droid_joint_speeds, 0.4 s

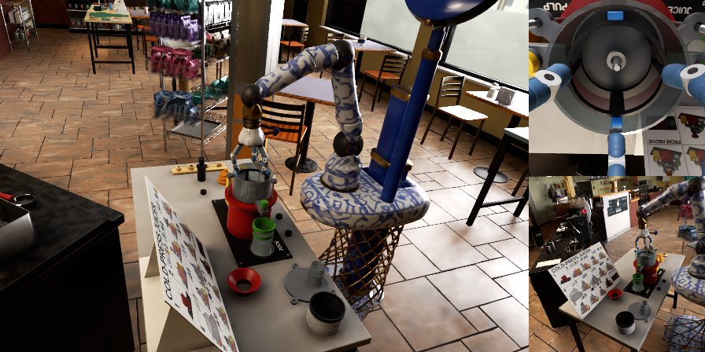R joints 15 11 16 109 -3 65 -58, 442 0 277, -7 0 -100, 48 88 -3, 86, tips 0 -51 147, 44 25 147, -44 25 147. Torso joints 490. Base. Camera 834 1052 878, -34 -80 -50, -94 34 9

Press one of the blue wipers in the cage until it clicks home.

[-0.01, 0.03, 0.00, 0.04, -0.01, -0.07, 0.01, 0.39, 0.000, 0.000, 0.000, 0.000, 0.000, 0.000, 0.000, 0.000, 0.000, 0.000, 0.000, 0.000, 0.000]
